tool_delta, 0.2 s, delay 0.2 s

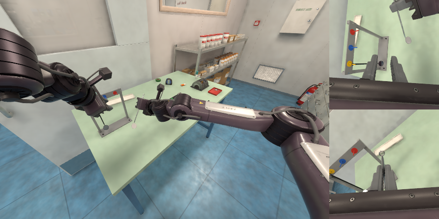R -123 329 472, -56 34 75, 79 49 37, 3. L -226 255 347, 0 75 66, 58 54 -61, 26. Base. Camera 1368, 0 63 78, 100 0 0

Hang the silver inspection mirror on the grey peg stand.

R486471525507504466497 L500500500 B500500500
